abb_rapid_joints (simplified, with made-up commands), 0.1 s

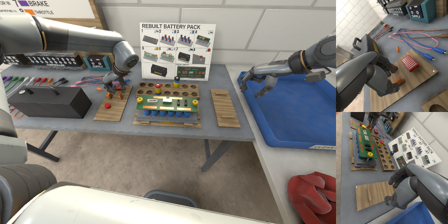R joints 114 99 -109 122 119 -46 -17, 527 -246 173, 0 0 -100, 63 78 0, 32, tips 16 22 123, 26 71 124, 6 71 124, -13 41 67. L joints 105 67 -117 86 -94 88 -53, 562 341 65, -1 0 -100, 5 -100 0, 30, tips 17 -24 124, 26 -70 124, 6 -70 125, -13 -40 67. Torso joints 547. Base. Head 9 52. Camera 125 12 495, 61 10 -78, 16 -99 0
T_ROB_R: MoveAbsJ [114.4,99.0,-109.2,121.6,119.1,-45.8,-17.4], v10, fine, tool0;
T_ROB_R: g_MoveTo 32.4;
T_ROB_R: Set_thumb [16.4,22.2,123.2];
T_ROB_R: Set_index [25.7,70.9,124.5];
T_ROB_R: Set_middle [5.6,71.3,124.3];
T_ROB_R: Set_ring [-13.1,40.5,66.5];
T_ROB_L: MoveAbsJ [105.0,67.3,-117.5,86.3,-94.3,87.6,-53.0], v10, fine, tool0;
T_ROB_L: g_MoveTo 29.5;
T_ROB_L: Set_thumb [17.0,-23.8,123.6];
T_ROB_L: Set_index [25.6,-70.0,124.5];
T_ROB_L: Set_middle [5.6,-69.7,124.7];
T_ROB_L: Set_ring [-13.1,-40.2,66.7];
Set_torso [546.8];
Set_base [0.0,0.0,0.0];
Set_head [9.0,51.6];

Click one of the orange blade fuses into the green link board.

T_ROB_R: g_MoveTo 32.5;
T_ROB_R: Set_thumb [16.5,22.3,123.2];
T_ROB_R: Set_index [25.5,70.8,124.5];
T_ROB_R: Set_middle [5.6,71.2,124.3];
T_ROB_R: Set_ring [-13.3,40.6,65.9];
T_ROB_L: MoveAbsJ [104.6,67.0,-117.5,86.2,-94.4,87.4,-52.8], v20, fine, tool0;
T_ROB_L: g_MoveTo 28.0;
T_ROB_L: Set_thumb [16.9,-24.0,123.5];
T_ROB_L: Set_index [25.8,-69.8,124.4];
T_ROB_L: Set_middle [5.6,-68.7,124.7];
T_ROB_L: Set_ring [-13.2,-39.9,66.5];
